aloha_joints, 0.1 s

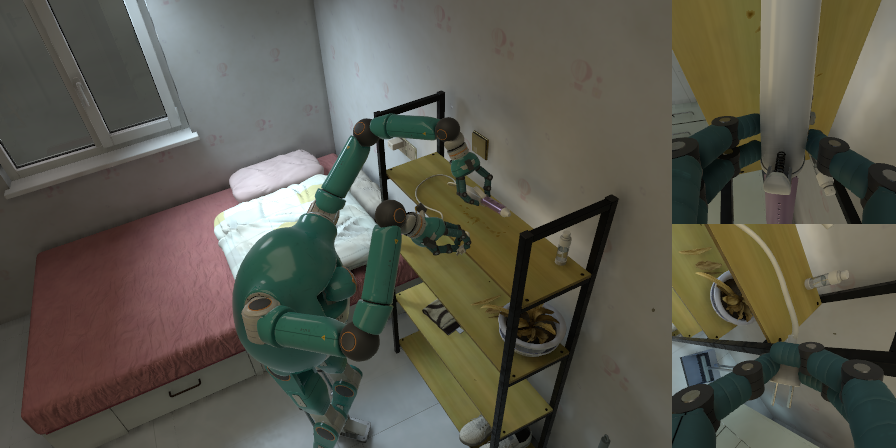R joints 106 36 -29 91 71 -99 50, 500 20 1352, 59 44 -67, 67 18 72, 2, tips 0 -12 144, 12 -1 141, -12 17 147. L joints -20 140 42 79 -45 70 59, 510 331 1280, 48 -16 -86, 69 68 25, 27, tips 0 22 145, 12 -22 146, -12 -22 146. Torso joints 484. Camera 655 -923 2219, -36 69 -63, 92 36 -13
[-0.347, 2.452, 0.742, 1.376, -0.790, 1.218, 1.026, 0.21, 0.000, 0.022, 0.145, 0.012, -0.022, 0.146, -0.012, -0.022, 0.146, 1.848, 0.626, -0.514, 1.583, 1.247, -1.732, 0.875, 0.02, 0.000, -0.012, 0.144, 0.012, -0.001, 0.141, -0.012, 0.017, 0.147, 0.484]

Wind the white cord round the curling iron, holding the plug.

[-0.358, 2.449, 0.767, 1.356, -0.735, 1.268, 0.974, 0.10, 0.000, 0.000, 0.137, 0.012, -0.003, 0.139, -0.012, -0.003, 0.139, 1.835, 0.767, -0.432, 1.693, 1.281, -1.757, 0.760, 0.00, 0.000, 0.008, 0.135, 0.012, -0.004, 0.139, -0.012, -0.008, 0.136, 0.484]
